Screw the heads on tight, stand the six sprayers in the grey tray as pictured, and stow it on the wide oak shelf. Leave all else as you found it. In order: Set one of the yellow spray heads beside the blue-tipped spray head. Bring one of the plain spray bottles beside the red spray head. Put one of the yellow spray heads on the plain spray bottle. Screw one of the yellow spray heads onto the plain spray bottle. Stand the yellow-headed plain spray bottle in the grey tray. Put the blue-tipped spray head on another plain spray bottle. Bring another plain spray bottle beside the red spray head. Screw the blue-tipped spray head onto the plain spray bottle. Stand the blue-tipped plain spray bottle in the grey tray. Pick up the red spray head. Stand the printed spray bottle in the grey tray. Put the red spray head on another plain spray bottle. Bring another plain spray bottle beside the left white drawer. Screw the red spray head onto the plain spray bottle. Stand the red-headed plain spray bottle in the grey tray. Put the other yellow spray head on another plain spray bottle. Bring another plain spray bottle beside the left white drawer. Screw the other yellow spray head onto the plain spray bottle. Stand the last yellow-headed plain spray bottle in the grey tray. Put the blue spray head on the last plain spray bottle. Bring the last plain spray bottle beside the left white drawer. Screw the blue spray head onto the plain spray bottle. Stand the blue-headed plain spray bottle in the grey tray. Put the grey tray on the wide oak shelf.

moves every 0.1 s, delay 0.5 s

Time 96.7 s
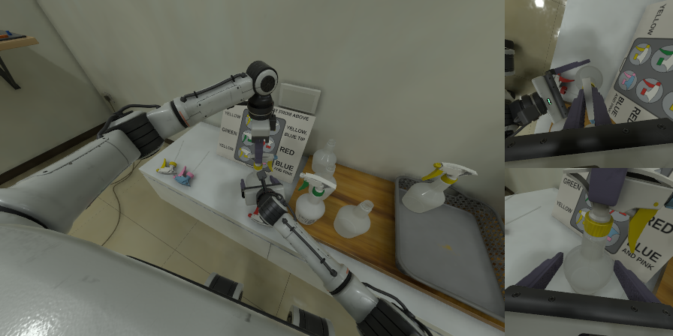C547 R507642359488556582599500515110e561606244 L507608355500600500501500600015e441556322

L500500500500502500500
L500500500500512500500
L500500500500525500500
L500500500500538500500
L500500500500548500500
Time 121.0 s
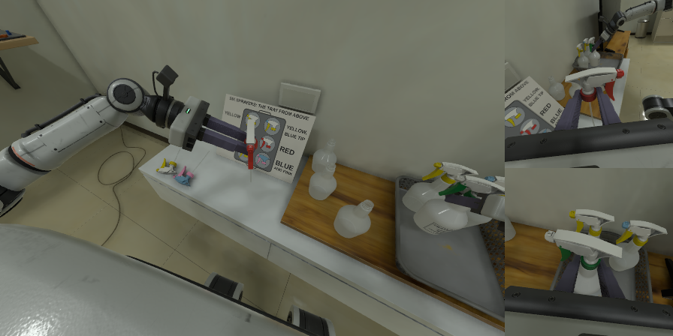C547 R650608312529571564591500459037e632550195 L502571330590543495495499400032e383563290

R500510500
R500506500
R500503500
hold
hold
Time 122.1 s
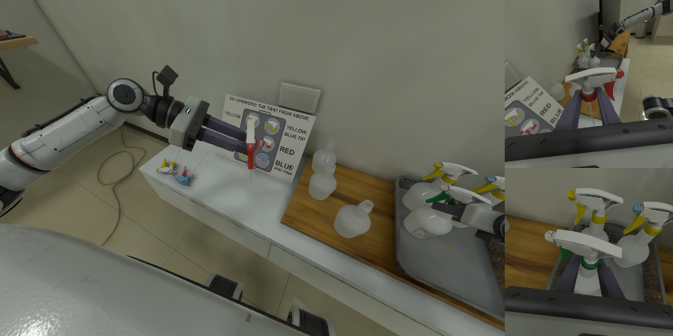C547 R650620313528571564591501459037e631554196 L502571330590543495495499400032e383563290

R499497498
R497492493
R494483485
R490474477
R487471475
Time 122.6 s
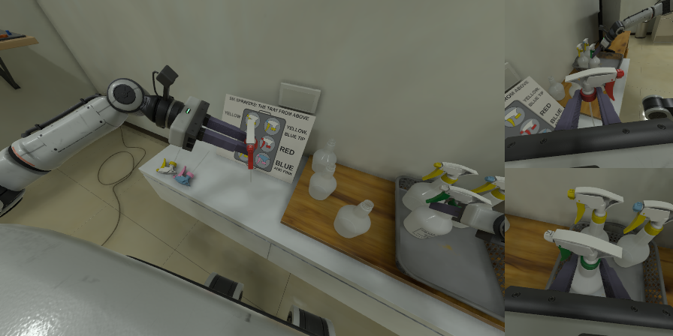C547 R649620313528571564591501459048e631554196 L502571330590543495495499400032e383563290

R485475480
R477482492499500501500
R464491508498499502500
R454499522497498502500
R449504529497498501500e502538543
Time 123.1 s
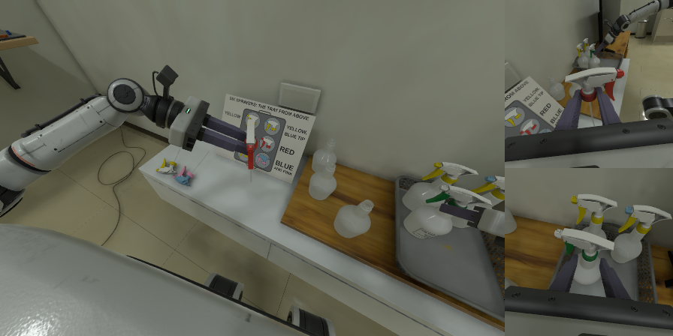C547 R645610304528571564591501459048e631543188 L502571330590543495495499400032e383563290

R447503531497498501500
R446500532499498502500
R444498530500497503500
R443495528501495503500
R443494526502493502500
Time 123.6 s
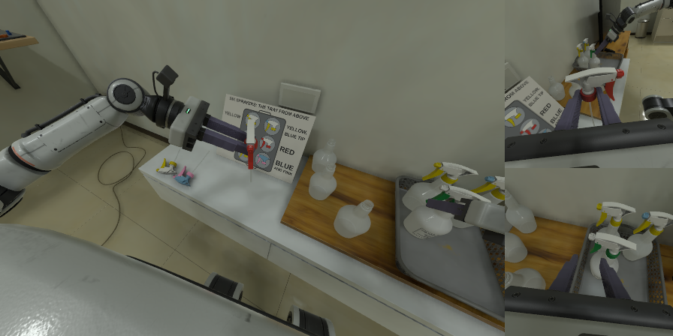C547 R625606309525574562592501461048e632551197 L502571330590543495495499400032e383563290

R442495523503490500500e483515539
R444496520503488498500e484511534
R449498516503487496500e484510528
R461503514503489497500e485509521
R476509515502493498500
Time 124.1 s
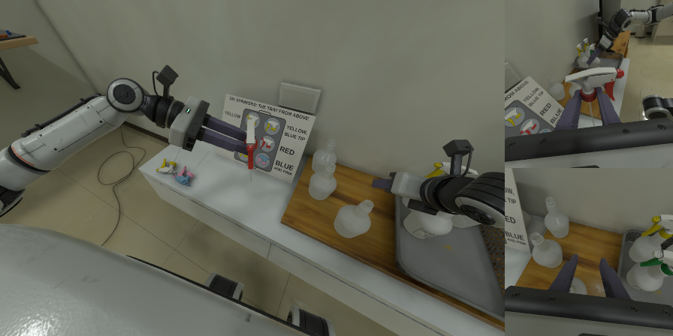C547 R594604326517575564595505468048e626567223 L502571330590543495495499400032e383563290

R489511515501496499500
R497511512
R500508508
R500504503
hold
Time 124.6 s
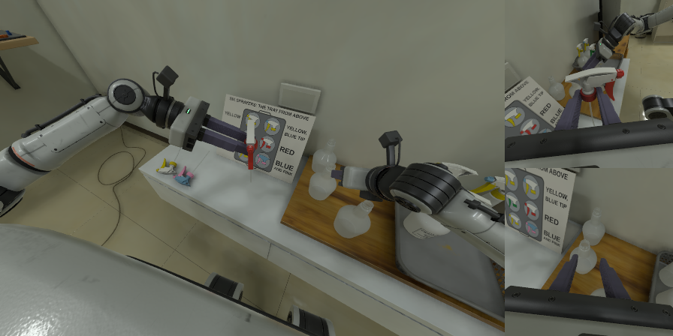C547 R570605336508571570599501487048e618573238 L502571330590543495495499400032e383563290

hold
hold
R501503504500500500518
R501508508
R501513514
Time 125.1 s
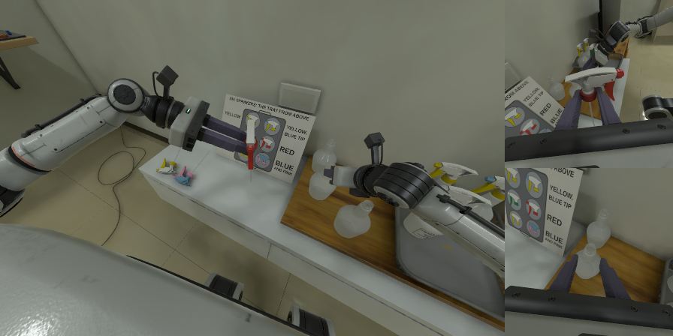C547 R570608339508571570599500489048e616575239 L502571330590543495495499400032e383563290

R503516518501500500500
R503517519
R502516516
R501513513
R501510510
R501507507
